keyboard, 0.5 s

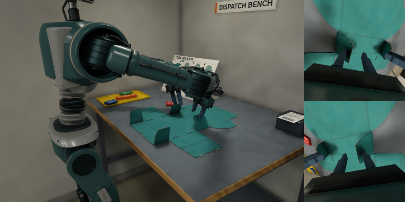R 214 442 1060, -19 92 33, 46 38 -80, 45. L 133 441 1203, 20 92 -33, 47 -38 -80, 45. Base. Camera 519, -1 33 94, 100 3 0

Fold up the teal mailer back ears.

R> a10 f31 w18 i5 j3 L> d11 f30 s19 k5 l3
